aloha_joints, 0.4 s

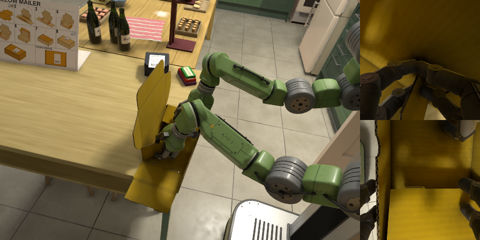R joints -11 -14 72 52 54 -120 50, 532 -55 847, 17 25 -95, 98 6 19, 97, tips 19 -58 148, 18 55 148, -18 62 147, -18 -58 148. L joints -15 -4 49 62 27 -102 -5, 595 76 799, 39 -3 -92, -57 78 -26, 0, tips 18 0 142, 18 -9 144, -18 -8 146, -18 6 146. Torso joints 650. Base. Camera 401 626 1538, 18 -69 -70, -94 -33 9
[-0.268, -0.064, 0.849, 1.078, 0.475, -1.779, -0.085, 0.00, 0.018, 0.000, 0.142, 0.018, -0.009, 0.144, -0.018, -0.008, 0.146, -0.018, 0.006, 0.146, -0.189, -0.242, 1.258, 0.903, 0.937, -2.102, 0.871, 0.77, 0.019, -0.058, 0.148, 0.018, 0.055, 0.148, -0.018, 0.062, 0.147, -0.018, -0.058, 0.148, 0.650, 0.000, 0.000, 0.000]

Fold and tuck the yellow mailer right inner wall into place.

[-0.277, -0.051, 0.802, 1.053, 0.434, -1.731, -0.107, 0.00, 0.018, -0.011, 0.136, 0.018, 0.019, 0.130, -0.018, 0.018, 0.130, -0.018, -0.021, 0.129, -0.179, -0.210, 1.284, 0.830, 1.011, -2.294, 0.703, 0.78, 0.019, -0.059, 0.147, 0.018, 0.052, 0.147, -0.018, 0.058, 0.147, -0.018, -0.055, 0.147, 0.649, 0.000, 0.000, 0.000]
